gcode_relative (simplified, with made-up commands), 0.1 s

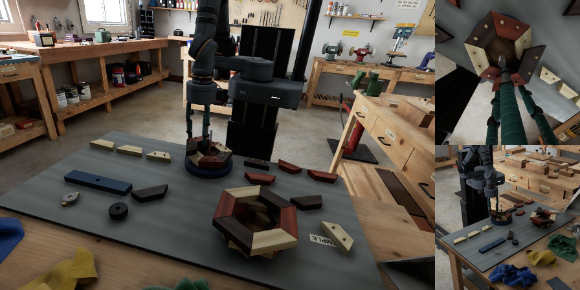R 366 -118 90, 0 1 -100, 99 -11 0, 52. Base. Camera 1058 162 459, -85 -26 -47, -33 94 8

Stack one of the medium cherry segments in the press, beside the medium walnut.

G91 G1 X0.0 Y0.0 Z0.0 A0.0 B0.0 C0.0 S42.8
